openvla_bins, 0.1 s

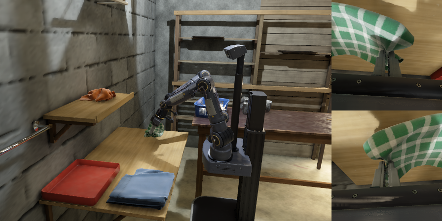R -68 99 1988, -47 83 31, -17 26 -95, 5. L -101 149 1806, -46 83 31, -17 26 -95, 5. Base. Camera 770, 2 -96 -27

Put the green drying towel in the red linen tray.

128 128 128 128 128 128 0 128 128 128 128 128 128 10 128 147 128
